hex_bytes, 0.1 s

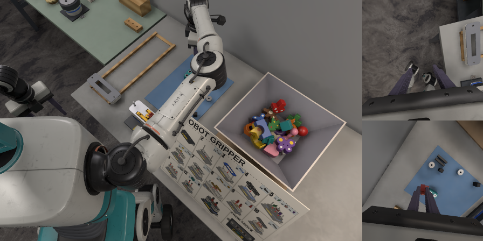R 18 805 676, 0 100 1, -23 1 -97, 16. L -537 781 390, 0 100 0, 73 0 69, 70. Base. Camera 900, -6 90 42, 100 7 0

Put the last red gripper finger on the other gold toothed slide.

7AE89E7C87FF7ED842FFF800800800800800800747800800800
